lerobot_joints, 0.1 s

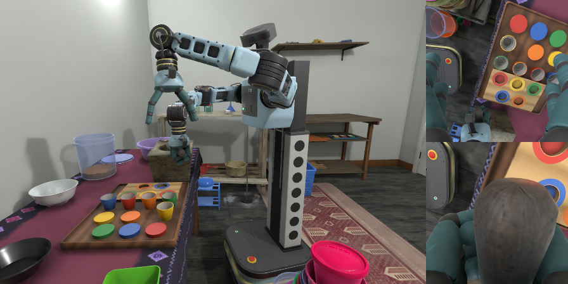R joints 91 -17 -107 49 104 -76 53, 478 137 807, -1 4 -100, 98 20 0, 0, tips 19 12 114, 19 -17 84, -19 -20 83, -19 6 116. L joints 111 54 -92 78 91 -112 -152, 514 380 1034, -2 15 -99, 100 10 0, 112, tips 19 66 131, 19 -66 131, -19 -66 131, -19 66 131. Torso joints 604. Base. Camera 540 1028 1106, -22 -95 -22, -97 23 -2
{"right_j1.pos": 91.2, "right_j2.pos": -16.9, "right_j3.pos": -107.1, "right_j4.pos": 49.3, "right_j5.pos": 103.8, "right_j6.pos": -75.6, "right_j7.pos": 53.0, "right_grip.pos": 0, "right_thumb_x.pos": 18.6, "right_thumb_y.pos": 12.0, "right_thumb_z.pos": 113.9, "right_index_x.pos": 18.6, "right_index_y.pos": -17.2, "right_index_z.pos": 83.6, "right_middle_x.pos": -18.6, "right_middle_y.pos": -19.8, "right_middle_z.pos": 83.0, "right_ring_x.pos": -18.6, "right_ring_y.pos": 6.4, "right_ring_z.pos": 116.0, "left_j1.pos": 111.3, "left_j2.pos": 54.1, "left_j3.pos": -91.8, "left_j4.pos": 78.3, "left_j5.pos": 90.9, "left_j6.pos": -112.0, "left_j7.pos": -152.0, "left_grip.pos": 100, "left_thumb_x.pos": 18.6, "left_thumb_y.pos": 66.1, "left_thumb_z.pos": 131.1, "left_index_x.pos": 18.6, "left_index_y.pos": -66.1, "left_index_z.pos": 131.1, "left_middle_x.pos": -18.6, "left_middle_y.pos": -66.0, "left_middle_z.pos": 131.1, "left_ring_x.pos": -18.6, "left_ring_y.pos": 66.1, "left_ring_z.pos": 131.0, "t1.pos": 603.9, "forward.pos": 0.0, "left.pos": 0.0, "turn_left.pos": 0.0}

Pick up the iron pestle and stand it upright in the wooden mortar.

{"right_j1.pos": 97.4, "right_j2.pos": -12.0, "right_j3.pos": -106.6, "right_j4.pos": 58.5, "right_j5.pos": 106.6, "right_j6.pos": -76.7, "right_j7.pos": 57.7, "right_grip.pos": 0, "right_thumb_x.pos": 18.6, "right_thumb_y.pos": 24.4, "right_thumb_z.pos": 104.2, "right_index_x.pos": 18.6, "right_index_y.pos": -22.2, "right_index_z.pos": 83.6, "right_middle_x.pos": -18.6, "right_middle_y.pos": -21.8, "right_middle_z.pos": 85.0, "right_ring_x.pos": -18.6, "right_ring_y.pos": 18.4, "right_ring_z.pos": 104.0, "left_j1.pos": 111.4, "left_j2.pos": 54.2, "left_j3.pos": -91.7, "left_j4.pos": 78.5, "left_j5.pos": 91.0, "left_j6.pos": -112.2, "left_j7.pos": -151.8, "left_grip.pos": 100, "left_thumb_x.pos": 18.6, "left_thumb_y.pos": 66.1, "left_thumb_z.pos": 131.1, "left_index_x.pos": 18.6, "left_index_y.pos": -66.1, "left_index_z.pos": 131.0, "left_middle_x.pos": -18.6, "left_middle_y.pos": -66.1, "left_middle_z.pos": 131.0, "left_ring_x.pos": -18.6, "left_ring_y.pos": 66.1, "left_ring_z.pos": 131.0, "t1.pos": 603.4, "forward.pos": 0.0, "left.pos": 0.0, "turn_left.pos": 0.0}
